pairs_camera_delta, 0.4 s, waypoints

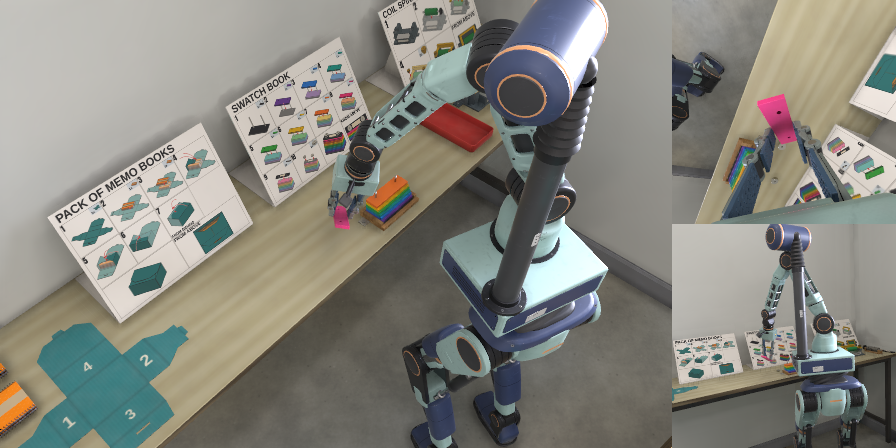R 15 -35 1544, -19 47 86, -98 -15 -13, 33. Base. Camera 1292, -1 -65 -76

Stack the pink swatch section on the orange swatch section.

position x=+83 y=-46 z=+43 rotation rx=+8.0 ry=+24.5 rz=+12.3 grip=-11
